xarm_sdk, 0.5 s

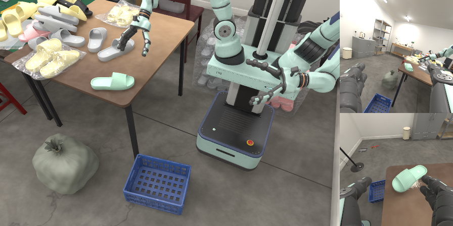R 393 -616 942, 76 1 -65, -7 -99 -9, 128, tips 0 -76 178, 15 75 179, -15 75 179. L 474 25 1033, 39 -92 -7, -86 -39 33, 152, tips 0 92 177, 15 -91 178, -15 -91 178. Camera 1322 51 1705, -60 -28 -75, -44 90 1
right.set_servo_cartesian([392.6, -615.9, 941.9, -171.8, -49.0, -10.2])
right.set_gripper_position(717)
right.move_thumb(0.0, -75.9, 177.9)
right.move_index(15.2, 75.1, 179.2)
right.move_middle(-15.2, 75.1, 179.2)
left.set_servo_cartesian([473.6, 24.5, 1032.9, 102.0, -70.3, 11.7])
left.set_gripper_position(850)
left.move_thumb(0.0, 92.1, 176.5)
left.move_index(15.2, -90.6, 178.0)
left.move_middle(-15.2, -90.6, 178.0)

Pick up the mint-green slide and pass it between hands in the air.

right.set_servo_cartesian([413.2, -598.1, 915.7, -174.2, -38.6, -28.1])
right.set_gripper_position(755)
right.move_thumb(0.0, -79.9, 176.9)
right.move_index(15.2, 78.1, 178.2)
right.move_middle(-15.2, 78.1, 178.2)
left.set_servo_cartesian([473.6, 24.4, 1033.0, 102.0, -70.3, 11.7])
